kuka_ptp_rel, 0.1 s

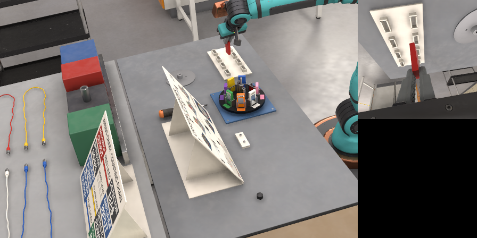R joints -3 -10 106 -33 74 77, 603 -92 1035, 21 -51 -83, 93 38 0, 9. Camera 632 1678 2041, 10 -78 -62, -99 -3 -12

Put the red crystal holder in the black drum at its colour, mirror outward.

PTP_REL {A1 -2.67, A2 -1.28, A3 0.99, A4 0.25, A5 0.50, A6 0.03}
GRIP(0.0)
